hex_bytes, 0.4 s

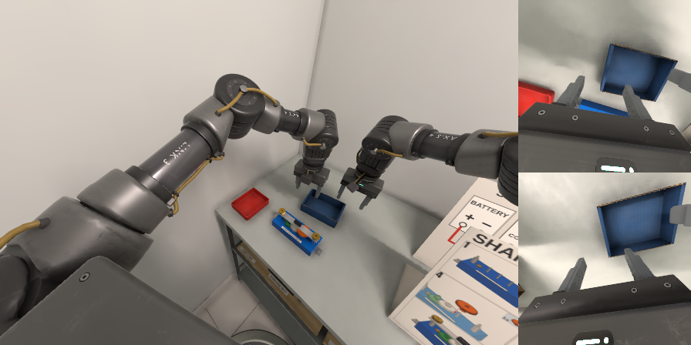R 334 490 411, 0 100 5, -80 -3 60, 70. L 188 490 464, 7 99 8, 80 -1 -60, 70. Base. Camera 1435, 0 65 76, 100 0 0

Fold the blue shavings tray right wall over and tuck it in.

89568D4336CA61C8232187847AA43579C9F97E6216800800800
